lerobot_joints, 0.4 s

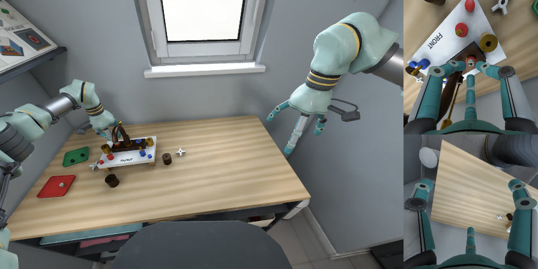R joints 105 54 -82 110 -124 133 99, 439 -282 321, 0 0 -100, 0 100 0, 142, tips 0 -82 147, 71 41 147, -71 41 147. L joints 85 44 -87 56 -122 104 70, 607 410 134, 1 -6 -100, -2 100 -6, 23, tips 0 20 147, 17 -10 146, -17 -10 147. Torso joints 427. Base. Camera 109 -1 627, 72 -1 -69, -1 -100 0
{"right_j1.pos": 105.3, "right_j2.pos": 53.9, "right_j3.pos": -82.5, "right_j4.pos": 109.7, "right_j5.pos": -123.6, "right_j6.pos": 133.2, "right_j7.pos": 99.4, "right_grip.pos": 100, "right_thumb_x.pos": 0.0, "right_thumb_y.pos": -81.8, "right_thumb_z.pos": 146.7, "right_index_x.pos": 70.7, "right_index_y.pos": 40.8, "right_index_z.pos": 146.7, "right_middle_x.pos": -70.7, "right_middle_y.pos": 40.8, "right_middle_z.pos": 146.7, "left_j1.pos": 84.9, "left_j2.pos": 44.1, "left_j3.pos": -87.3, "left_j4.pos": 55.7, "left_j5.pos": -122.0, "left_j6.pos": 103.9, "left_j7.pos": 70.0, "left_grip.pos": 16, "left_thumb_x.pos": 0.0, "left_thumb_y.pos": 19.6, "left_thumb_z.pos": 146.8, "left_index_x.pos": 16.8, "left_index_y.pos": -9.6, "left_index_z.pos": 146.3, "left_middle_x.pos": -17.3, "left_middle_y.pos": -10.3, "left_middle_z.pos": 146.9, "t1.pos": 426.8, "forward.pos": 0.0, "left.pos": 0.0, "turn_left.pos": 0.0}

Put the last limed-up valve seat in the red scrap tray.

{"right_j1.pos": 105.3, "right_j2.pos": 53.9, "right_j3.pos": -82.5, "right_j4.pos": 109.8, "right_j5.pos": -123.6, "right_j6.pos": 133.2, "right_j7.pos": 99.4, "right_grip.pos": 100, "right_thumb_x.pos": 0.0, "right_thumb_y.pos": -81.8, "right_thumb_z.pos": 146.7, "right_index_x.pos": 70.7, "right_index_y.pos": 40.8, "right_index_z.pos": 146.8, "right_middle_x.pos": -70.7, "right_middle_y.pos": 40.8, "right_middle_z.pos": 146.8, "left_j1.pos": 82.1, "left_j2.pos": 44.3, "left_j3.pos": -86.4, "left_j4.pos": 55.8, "left_j5.pos": -121.7, "left_j6.pos": 100.8, "left_j7.pos": 70.8, "left_grip.pos": 9, "left_thumb_x.pos": 0.0, "left_thumb_y.pos": 13.0, "left_thumb_z.pos": 146.9, "left_index_x.pos": 13.3, "left_index_y.pos": -7.6, "left_index_z.pos": 146.8, "left_middle_x.pos": -12.8, "left_middle_y.pos": -7.3, "left_middle_z.pos": 146.9, "t1.pos": 426.8, "forward.pos": 0.0, "left.pos": 0.0, "turn_left.pos": 0.0}
